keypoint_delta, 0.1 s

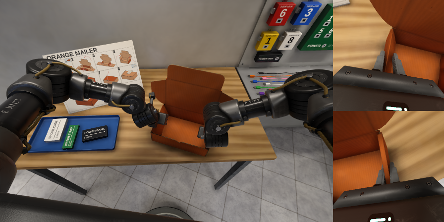R 201 657 366, 17 84 51, 95 -1 -31, 9. L -29 636 447, 23 82 53, 95 -6 -32, 23. Base. Head 7 53. Camera 697, 0 79 61, 100 0 0

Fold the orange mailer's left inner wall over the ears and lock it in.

R500503500510498500493498505 L504514500466505510509500495 B500500500
